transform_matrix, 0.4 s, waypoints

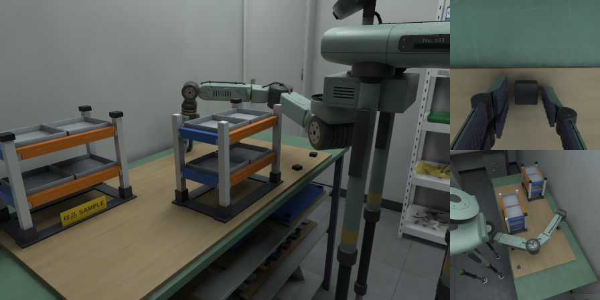R 855 -19 38, 16 0 -99, -2 -100 0, 40. Base. Camera -86 964 461, 57 -76 -31, -80 -59 -1
matrix: 0.988 -0.023 0.155 0.855 -0.023 -1.000 -0.001 -0.019 0.155 -0.003 -0.988 0.038; gripper: 0.040
base: 0.000 0.000 0.000

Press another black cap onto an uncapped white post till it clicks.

matrix: 0.987 -0.012 0.159 0.855 -0.012 -1.000 -0.004 -0.019 0.160 0.002 -0.987 0.034
